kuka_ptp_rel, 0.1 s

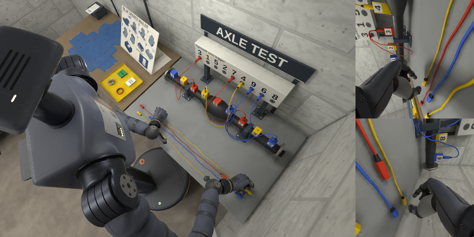R joints 12 52 -60 93 -30 -52 47, 472 -395 43, 30 -68 -67, 92 40 0, 12, tips 15 28 124, 15 66 125, 7 44 74, -10 40 66, -22 40 59. L joints -15 13 -48 100 -57 -100 48, 258 211 41, -19 72 -67, -97 -26 0, 12, tips 15 -28 124, 16 -66 126, 6 -43 74, -10 -40 66, -22 -39 59. Torso joints 914. Base. Camera 270 -334 1027, 7 42 -91, 88 -46 -14

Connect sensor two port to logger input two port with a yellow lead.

R: PTP_REL {A1 -0.09, A2 -0.75, A3 0.02, A4 -1.52, A5 -0.82, A6 0.75, A7 0.64}
R: GRIP(8.1)
R: SET_thumb({thumb_x -0.7, thumb_y 3.8, thumb_z 0.0})
R: SET_index({index_x -0.3, index_y -2.7, index_z 0.1})
L: PTP_REL {A1 0.14, A2 -0.09, A3 0.13, A4 -1.09, A5 0.19, A6 0.64, A7 0.70}
L: GRIP(7.5)
L: SET_thumb({thumb_x 0.2, thumb_y -4.2, thumb_z 0.0})
L: SET_index({index_x -0.4, index_y 3.5, index_z 0.0})
